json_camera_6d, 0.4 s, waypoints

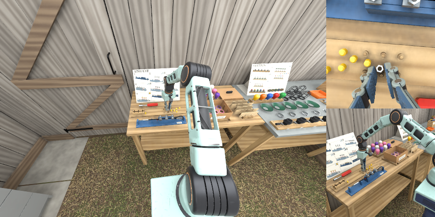R 43 -5 957, 0 68 74, -90 32 -30, 19. Base. Camera 725, 0 -69 -73
{"arm": {"position": [0.043, -0.005, 0.957], "rotation": [0.436, 0.662, -0.609, -0.900, 0.320, -0.296], "gripper": 0.019}, "base": [0.000, 0.000, 0.000]}

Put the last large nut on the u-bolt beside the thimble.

{"arm": {"position": [0.043, -0.004, 0.957], "rotation": [0.436, 0.663, -0.609, -0.900, 0.320, -0.296], "gripper": 0.000}, "base": [0.000, 0.000, 0.000]}
